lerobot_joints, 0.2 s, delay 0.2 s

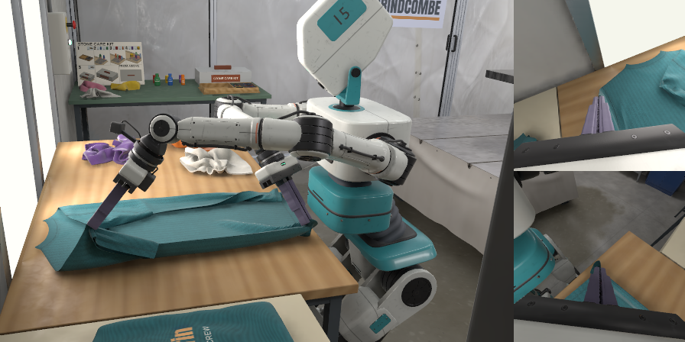R joints 95 4 -87 100 -62 60 -37, 248 184 57, -38 49 -78, 79 61 0, 2. L joints 114 25 -118 56 -79 54 17, 756 235 127, 62 -3 -79, -19 -97 -11, 2. Torso joints 192. Base. Camera 688 1273 606, -26 -91 -34, -96 26 3
{"right_j1.pos": 95.4, "right_j2.pos": 4.0, "right_j3.pos": -87.1, "right_j4.pos": 100.1, "right_j5.pos": -62.3, "right_j6.pos": 60.1, "right_j7.pos": -36.6, "right_grip.pos": 2, "left_j1.pos": 114.4, "left_j2.pos": 24.8, "left_j3.pos": -118.5, "left_j4.pos": 55.8, "left_j5.pos": -78.8, "left_j6.pos": 53.8, "left_j7.pos": 17.3, "left_grip.pos": 1, "t1.pos": 191.8, "forward.pos": 0.0, "left.pos": 0.0, "turn_left.pos": 0.0}

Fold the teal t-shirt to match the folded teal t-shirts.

{"right_j1.pos": 94.8, "right_j2.pos": 9.4, "right_j3.pos": -86.4, "right_j4.pos": 105.3, "right_j5.pos": -62.3, "right_j6.pos": 58.3, "right_j7.pos": -34.5, "right_grip.pos": 1, "left_j1.pos": 115.4, "left_j2.pos": 19.9, "left_j3.pos": -116.8, "left_j4.pos": 56.0, "left_j5.pos": -79.5, "left_j6.pos": 54.2, "left_j7.pos": 17.4, "left_grip.pos": 0, "t1.pos": 191.8, "forward.pos": -0.1, "left.pos": -0.1, "turn_left.pos": 0.0}
